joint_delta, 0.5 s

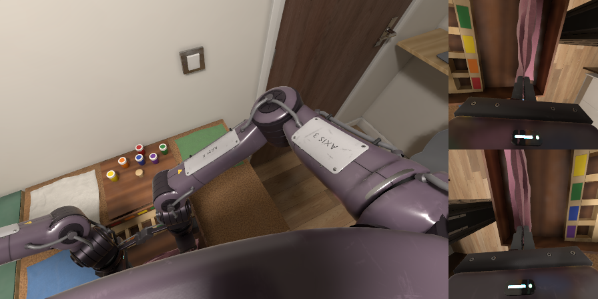R joints 73 -5 -121 89 -58 -2 82, 245 77 90, -25 4 -97, 95 21 -24, 2. L joints 64 64 -116 119 -56 -21 60, 208 250 89, -23 -5 -97, -95 -20 23, 3. Torso joints 881. Base. Camera 123 -13 799, 53 -13 -84, -23 -97 0

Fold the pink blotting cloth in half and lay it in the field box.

R465467474317523652388503 L492412520333470645457499 B500500500
